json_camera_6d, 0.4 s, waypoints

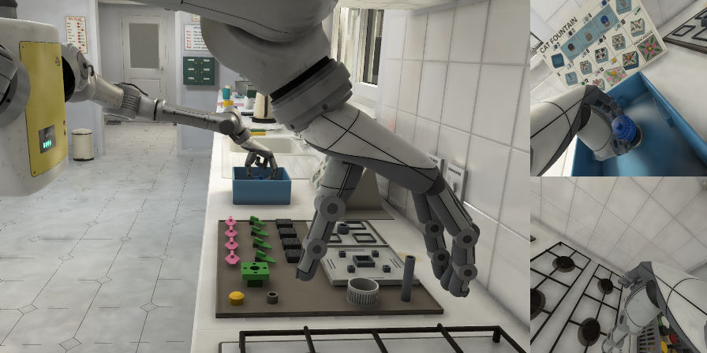R 96 78 411, -3 97 25, 100 4 -4, 104, tips 9 -10 133, 25 112 135, 6 113 135, -11 113 131. L -16 10 1607, -3 97 25, -98 2 -18, 41, tips 14 -21 134, 26 -80 135, 7 -79 135, -11 -46 60. Base. Camera 479, 3 -97 -25
{"right": {"position": [0.096, 0.078, 0.411], "rotation": [0.049, -0.252, 0.967, 0.998, 0.042, -0.040], "gripper": 0.104, "thumb": [0.009, -0.010, 0.133], "index": [0.025, 0.112, 0.135], "middle": [0.006, 0.113, 0.135], "ring": [-0.011, 0.113, 0.131]}, "left": {"position": [-0.016, 0.010, 1.607], "rotation": [0.175, 0.252, -0.952, -0.984, 0.017, -0.177], "gripper": 0.041, "thumb": [0.014, -0.021, 0.134], "index": [0.026, -0.080, 0.135], "middle": [0.007, -0.079, 0.135], "ring": [-0.011, -0.046, 0.060]}, "base": [0.000, 0.000, 0.000]}

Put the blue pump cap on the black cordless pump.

{"right": {"position": [0.096, 0.078, 0.411], "rotation": [0.049, -0.253, 0.966, 0.998, 0.043, -0.040], "gripper": 0.104, "thumb": [0.009, -0.010, 0.133], "index": [0.025, 0.112, 0.135], "middle": [0.007, 0.113, 0.135], "ring": [-0.011, 0.113, 0.131]}, "left": {"position": [-0.016, 0.023, 1.609], "rotation": [0.174, 0.250, -0.952, -0.984, 0.024, -0.174], "gripper": 0.027, "thumb": [0.017, -0.054, 0.124], "index": [0.024, -0.061, 0.131], "middle": [0.006, -0.063, 0.130], "ring": [-0.011, -0.046, 0.061]}, "base": [0.000, 0.000, 0.000]}
